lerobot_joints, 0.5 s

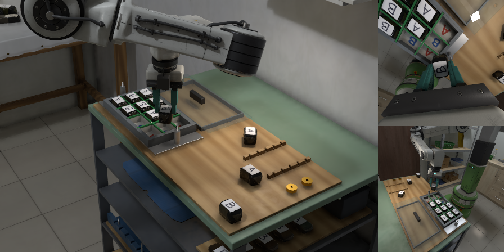R joints 26 74 -106 109 -111 80 31, 652 201 128, 0 0 -100, 83 -56 0, 36. Torso joints 495. Base. Camera 73 -993 871, 41 75 -52, 88 -47 1
{"j1.pos": 25.9, "j2.pos": 73.6, "j3.pos": -106.5, "j4.pos": 108.6, "j5.pos": -111.2, "j6.pos": 80.4, "j7.pos": 30.9, "grip.pos": 39, "t1.pos": 494.7, "forward.pos": 0.0, "left.pos": 0.0, "turn_left.pos": 0.0}

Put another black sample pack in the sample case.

{"j1.pos": 15.8, "j2.pos": 74.6, "j3.pos": -106.4, "j4.pos": 105.4, "j5.pos": -109.6, "j6.pos": 78.9, "j7.pos": 15.5, "grip.pos": 37, "t1.pos": 494.7, "forward.pos": 0.0, "left.pos": 0.0, "turn_left.pos": 0.0}
